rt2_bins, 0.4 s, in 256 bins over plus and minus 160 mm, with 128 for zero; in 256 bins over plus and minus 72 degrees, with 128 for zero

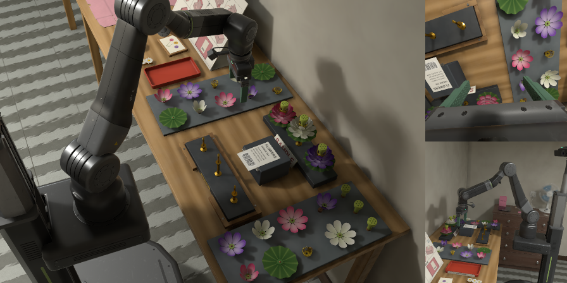R 570 211 983, 0 -1 -100, 9 100 -1, 110. Base. Camera 93 -851 2060, 23 61 -76, 94 -34 0

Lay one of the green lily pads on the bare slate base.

0 175 179 107 128 128 125 0 128 128 128
